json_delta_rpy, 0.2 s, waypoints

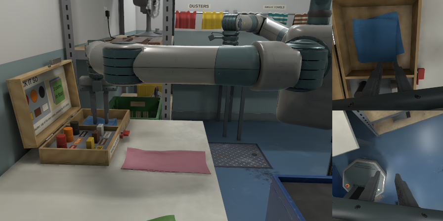R 389 -249 158, 0 0 -100, 0 -100 0, 40. L 719 240 61, 0 0 -100, -84 -54 0, 30. Base. Camera 40 1006 426, 44 -84 -31, -88 -47 1

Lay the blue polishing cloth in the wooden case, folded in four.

{"right": {"position": {"x": -0.3, "y": -0.3, "z": -0.1}}, "left": {"position": {"x": -0.7, "y": 0.9, "z": -24.0}, "rotation": {"roll": 0.0, "pitch": -0.1, "yaw": 0.2}}}
